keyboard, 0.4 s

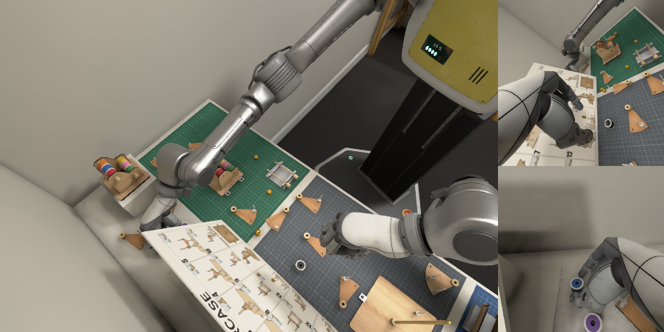R -233 720 171, 27 82 -51, -88 -1 -47, 18, tips 15 27 134, 16 75 135, 7 47 80, -11 43 71. L 159 564 130, -18 97 -16, 93 12 -35, 24, tips 14 -23 134, 16 -79 135, 7 -47 80, -11 -44 72. Base. Camera 737, -3 87 50, 100 4 0

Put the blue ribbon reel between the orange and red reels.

R> a1 f1 x4 thumb 0 4 0 index 0 -5 0
